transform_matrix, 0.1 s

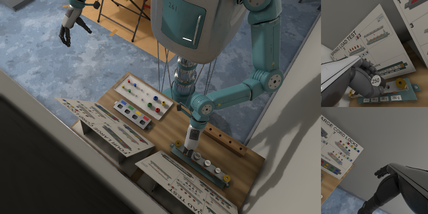R 397 -368 341, 0 0 -100, 99 -17 0, 96, tips 15 -12 123, 21 106 124, 4 106 125. L 456 302 145, 0 0 -100, -90 -43 0, 29, tips 15 -23 124, 24 -66 126, 7 -67 125. Base. Camera 716 365 974, -36 -30 -88, -61 79 -1
right matrix: 0.170 0.985 0.002 0.397 0.985 -0.170 0.000 -0.368 0.001 0.001 -1.000 0.341; gripper: 0.096; thumb: 0.015 -0.012 0.123; index: 0.021 0.106 0.124; middle: 0.004 0.106 0.125
left matrix: 0.431 -0.902 -0.003 0.456 -0.902 -0.431 -0.002 0.302 0.001 0.003 -1.000 0.145; gripper: 0.029; thumb: 0.015 -0.023 0.124; index: 0.024 -0.066 0.126; middle: 0.007 -0.067 0.125
base: 0.000 0.000 0.000

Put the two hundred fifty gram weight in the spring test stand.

right matrix: 0.168 0.986 0.002 0.397 0.986 -0.168 0.000 -0.368 0.001 0.002 -1.000 0.341
left matrix: 0.431 -0.902 0.005 0.456 -0.902 -0.431 -0.007 0.302 0.009 -0.001 -1.000 0.142; gripper: 0.014; thumb: 0.017 -0.040 0.120; index: 0.023 -0.058 0.123; middle: 0.006 -0.060 0.122
